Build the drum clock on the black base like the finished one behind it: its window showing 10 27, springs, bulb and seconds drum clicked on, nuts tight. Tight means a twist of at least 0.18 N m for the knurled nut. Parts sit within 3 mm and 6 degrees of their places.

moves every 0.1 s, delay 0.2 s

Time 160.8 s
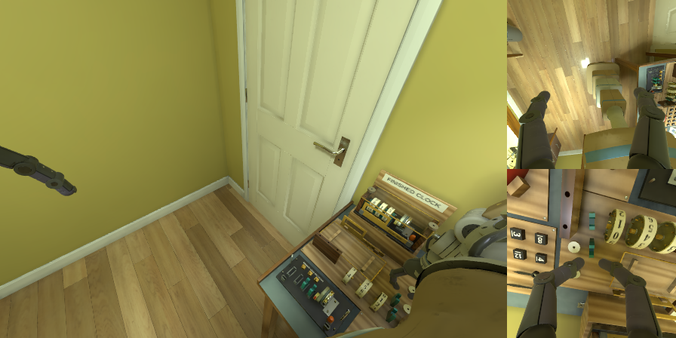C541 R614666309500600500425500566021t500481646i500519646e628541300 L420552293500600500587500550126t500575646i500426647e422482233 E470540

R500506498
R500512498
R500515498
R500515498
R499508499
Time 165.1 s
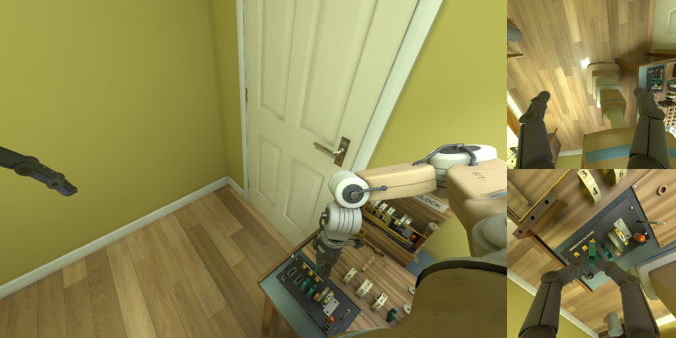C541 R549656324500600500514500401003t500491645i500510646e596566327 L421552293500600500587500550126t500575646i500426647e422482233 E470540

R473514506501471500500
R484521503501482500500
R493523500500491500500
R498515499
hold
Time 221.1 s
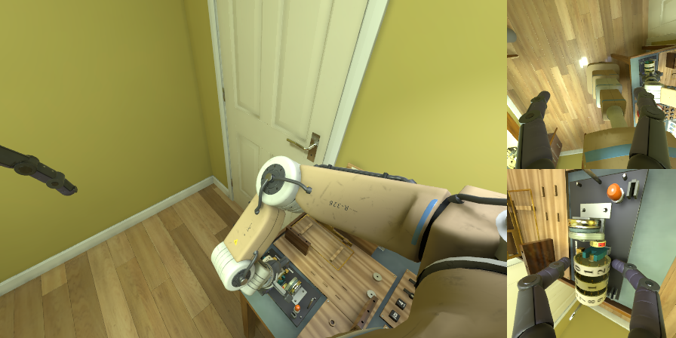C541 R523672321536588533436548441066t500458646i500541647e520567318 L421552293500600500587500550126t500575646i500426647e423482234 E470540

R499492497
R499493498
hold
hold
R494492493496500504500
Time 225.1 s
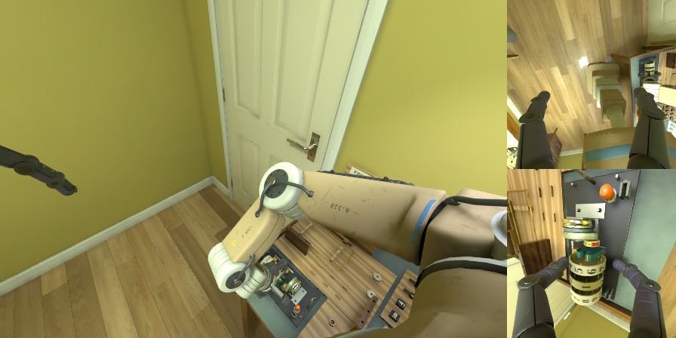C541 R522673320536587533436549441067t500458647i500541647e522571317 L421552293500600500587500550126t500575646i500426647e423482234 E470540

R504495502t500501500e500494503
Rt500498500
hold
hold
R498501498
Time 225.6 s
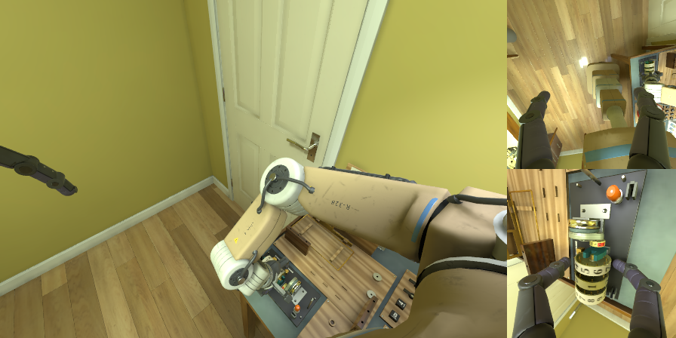C541 R523672321536587533436548441066t500459646i500541647e522569319 L421552293500600500587500550126t500575646i500426647e423482234 E470540

R496502496
R496498495499500502500
R497494495498500503500
R498494497498500503500
R500496499
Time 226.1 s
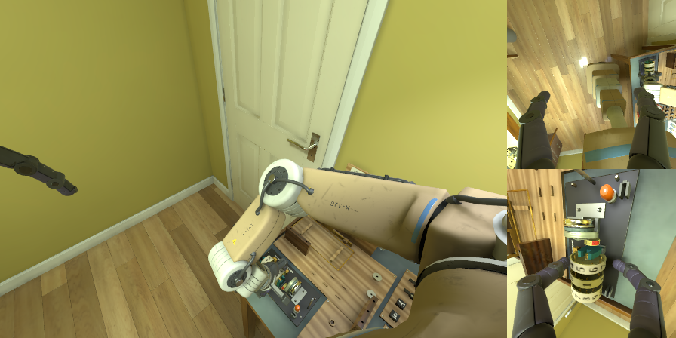C541 R521672319534589531435546440066t500458646i500541647e522569319 L421552293500600500587500550126t500575646i500426647e423482234 E470540

R502495501
R504493502
hold
R502497500
hold
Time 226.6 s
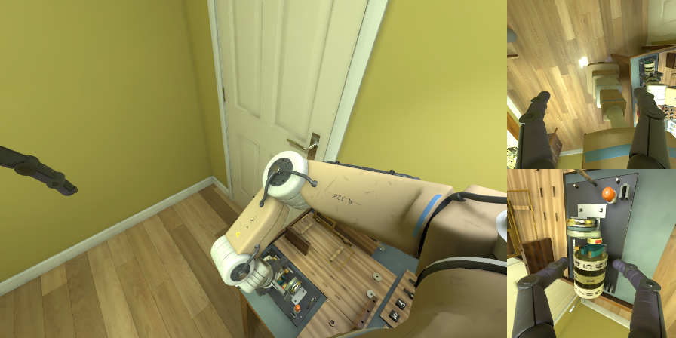C541 R522669320533589530434545440066t500458646i500541647e524567321 L421552293500600500587500550126t500575646i500426647e423482234 E470540

hold
R501488500
R502477501500501501500
R508471507501506503500
R517470516502512506500t500494500i500506500e523470523
R527479527502520510500t500482500i500518500e542470529
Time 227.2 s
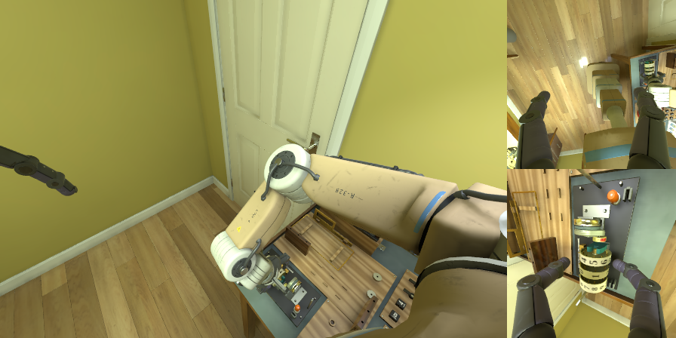C541 R523661321532590530431544442066t500458646i500541647e527561325 L421552293500600500587500550126t500575646i500426647e423482234 E470540

R536490536502527513500t500481500i500519500
R540497542502531515500e582490525
R541499543501532515500e588500513
R542499543501532514500e582501502
R543499542501533513500
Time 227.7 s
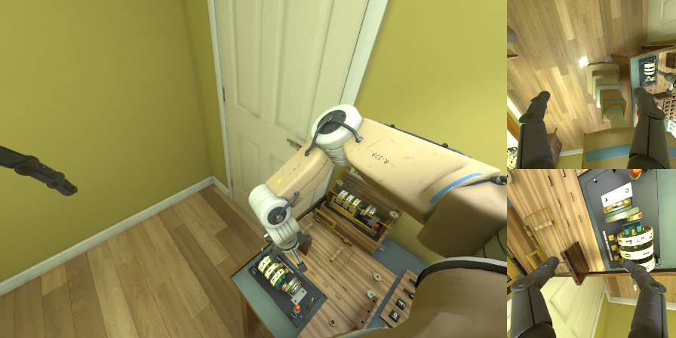C541 R540656340522596519404525485105t500439646i500561647e561552338 L421552293500600500587500550126t500575646i500426647e422482233 E470540

R542499543500533512500
R541499544498534511500
R541499543497534510500
R541499542497534510500
R536502537497529508500
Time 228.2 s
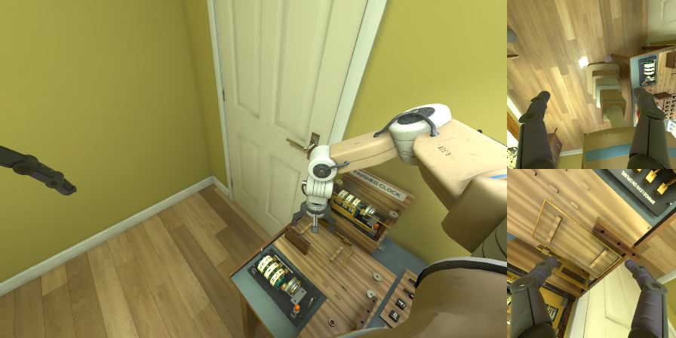C541 R560657362510599508408506540106t500438646i500561647e588551334 L421552293500600500587500550126t500575646i500426647e422482233 E470540

R530505531497525506500
R519511520498516504500
R509514509500508502500
R503509502
hold
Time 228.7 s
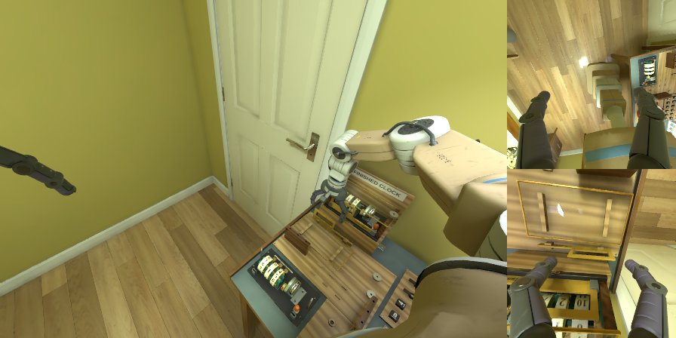C541 R575661378500600500433500574106t500438646i500561647e583559333 L421552292500600500587500550126t500575646i500426647e422482233 E470540

hold
R500498498
R500500498
R500509498
R499518497
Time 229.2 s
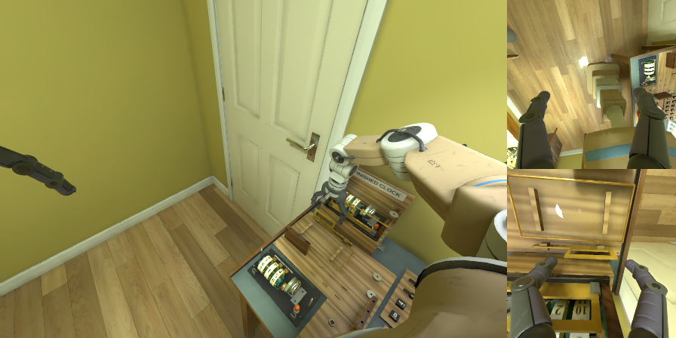C541 R576663378500600500434500575106t500438646i500561647e583560333 L421552293500600500587500550126t500575646i500426647e422482233 E470540

R499522497
R500521497500501499500
R500512498
hold
R500498497
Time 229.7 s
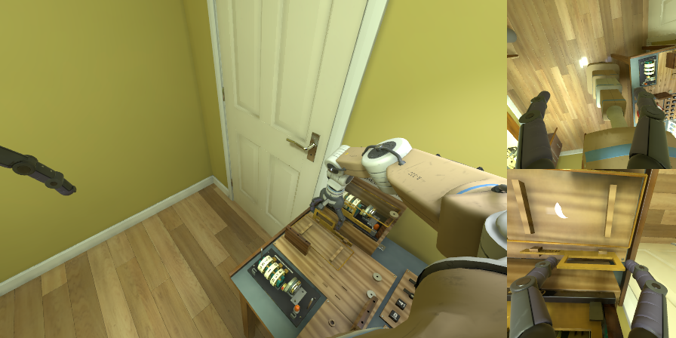C541 R576674378500600500435501576106t500438646i500561647e573571332 L421552292500600500587500550126t500575646i500426647e422482233 E470540

Rt500506500i500495500
hold
Rt500505500i500495500
Ri500495500
Rt500501500i500495500
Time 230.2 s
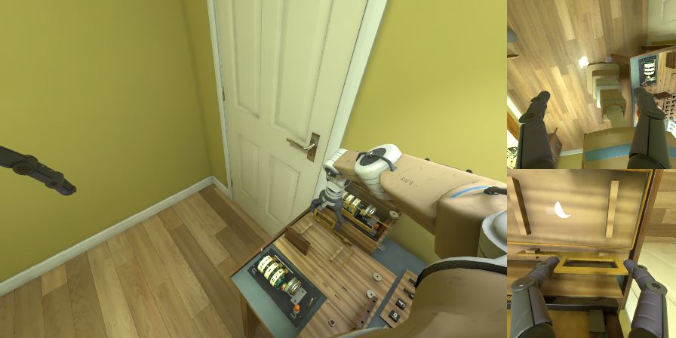C541 R576674379500600500435500576095t500444646i500555647e573571332 L421552293500600500587500550126t500575646i500426647e422482233 E470540

Rt500502500i500495500
Rt500499500i500499500
Rt500512501i500481500
Rt500526499i500461495
Rt500537496i500448488
hold
Rt500538494i500447486
hold
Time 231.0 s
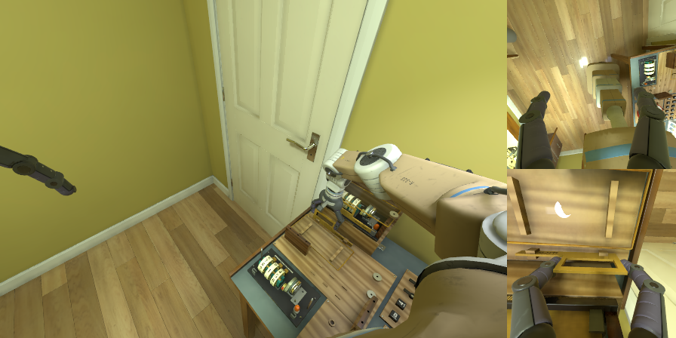C541 R576674379500600500435500576088t500447646i500551646e573571332 L421552293500600500587500550126t500575646i500426647e422482233 E470540

Ri500446486
hold
hold
hold
R499497496
R498496495
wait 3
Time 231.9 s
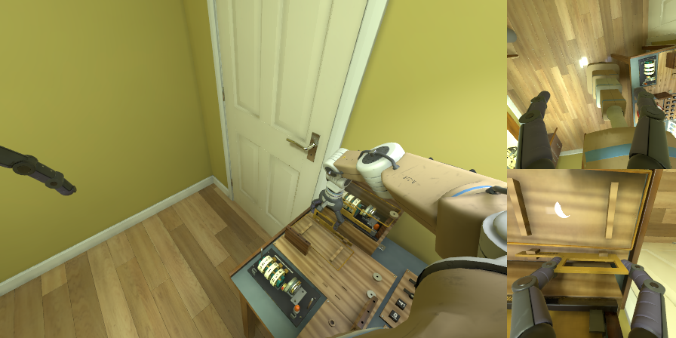C541 R575674378501600500435500576088t500447646i500552646e574570332 L421552292500600500587500550126t500575646i500426647e422482233 E470540

R499484496
R499469496
R496456493e529461504
R491452488e527460502
R478460477
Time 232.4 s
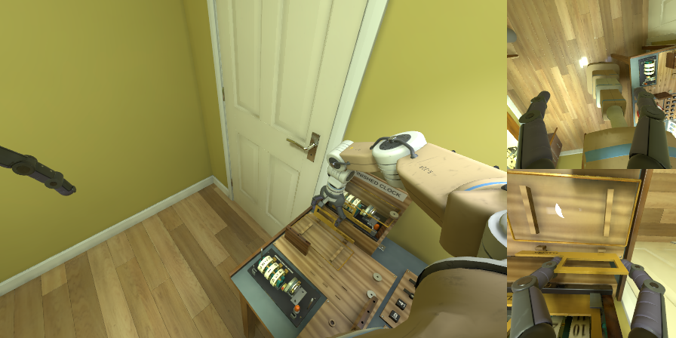C541 R575663377501600501435500576088t500447646i500552646e584559333 L421552292500600500587500550126t500575646i500426647e422482233 E470540

R464473467499499500500
R456484459
R452490455
R450493454
R450494454499499501500e479500508
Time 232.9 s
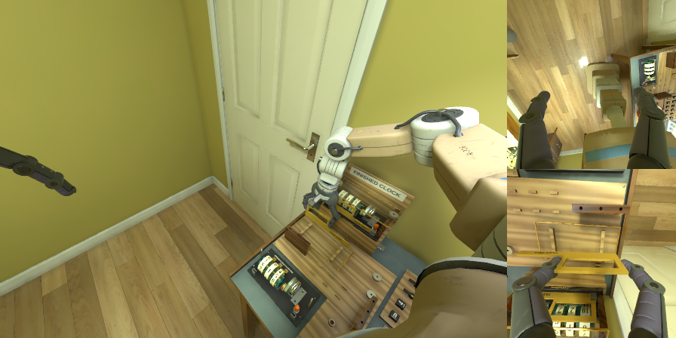C541 R554650358501600501434500575088t500447646i500552646e591550332 L421552293500600500587500550126t500575646i500426647e422482233 E470540

R452494455
R451493454
R450493453499499500500
R451494455
R454498457
